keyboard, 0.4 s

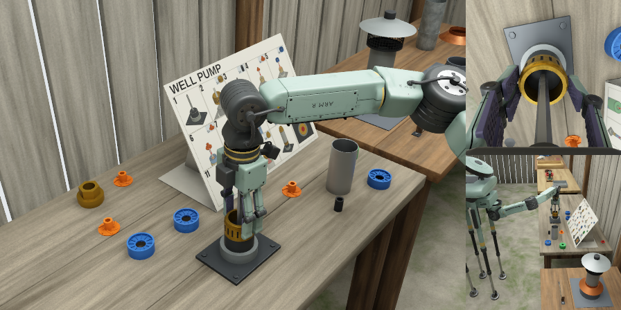R 24 646 747, 0 100 0, -62 0 79, 59. Base. Camera 740, 1 56 83, 100 -2 0

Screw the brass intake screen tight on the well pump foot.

> w1 z15
